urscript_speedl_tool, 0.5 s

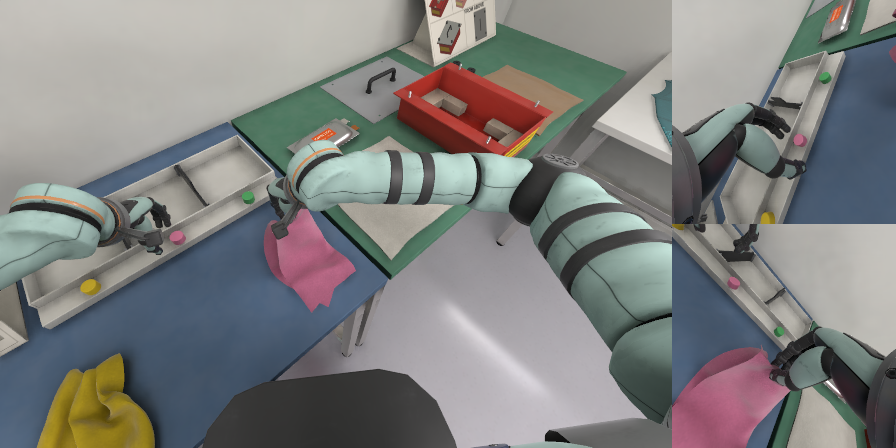R -88 453 334, 0 100 1, -66 -1 75, 0, tips 14 32 104, 20 45 105, 4 43 105. L -307 442 280, 0 100 0, 19 0 -98, 44, tips 12 -11 104, 20 -67 105, 5 -67 105. Base. Camera 576, 1 82 57, 100 -1 0

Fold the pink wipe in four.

speedl(in_tool([-0.001, -0.002, -0.003, 0.00, 0.00, 0.00]), a=5) # right
rq_move(255) # right
set_thumb([0.000, 0.000, 0.000]) # right
set_index([0.000, 0.000, 0.000]) # right
set_middle([0.000, 0.000, 0.000]) # right
speedl(in_tool([0.000, 0.000, 0.000, 0.00, 0.00, 0.00]), a=5) # left
rq_move(116) # left
set_thumb([0.000, 0.000, 0.000]) # left
set_index([0.000, 0.000, 0.000]) # left
set_middle([0.000, 0.000, 0.000]) # left
set_base([0.000, 0.000, 0.000])
